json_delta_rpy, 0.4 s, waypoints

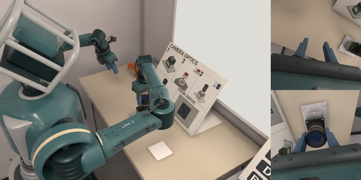R 465 76 122, 0 0 -100, -100 -8 0, 49. L 413 314 182, 32 7 -95, 23 -97 1, 44. Base. Camera 17 -680 854, 37 70 -60, 88 -48 -2

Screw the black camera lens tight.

{"right": {"position": {"x": 0.4, "y": -0.3, "z": -1.5}, "rotation": {"roll": 0.0, "pitch": 0.1, "yaw": 52.6}, "grip": 0.58}, "left": {"position": {"x": 0.1, "y": -0.1, "z": 0.0}}, "base": {"forward": -0.1, "left": 0.0, "turn_left": 0.0}}
